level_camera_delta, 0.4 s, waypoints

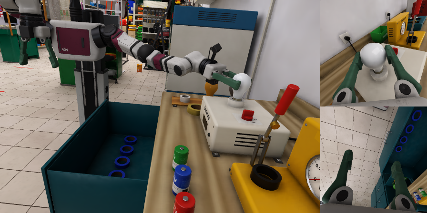R -417 148 676, 0 100 0, 100 0 -6, 100. L 273 148 595, 63 16 -76, -77 0 -64, 56. Camera 594, 3 39 92, 100 -7 0

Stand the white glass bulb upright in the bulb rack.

R500500500 L499454509502497500496
